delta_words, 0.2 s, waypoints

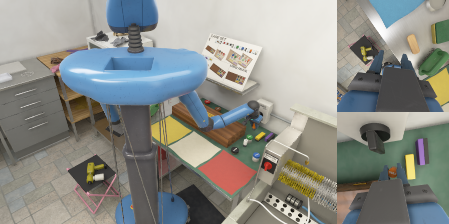R 596 1007 1339, 31 90 31, 70 0 -72, 23. L -328 942 1634, 2 94 35, 100 0 -5, 50. Base. Camera 1949, 0 56 83, 100 0 0

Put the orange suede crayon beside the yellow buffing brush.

R right 21 up 2 near 35 tipaway 0 close 5 L right 0 B500500500
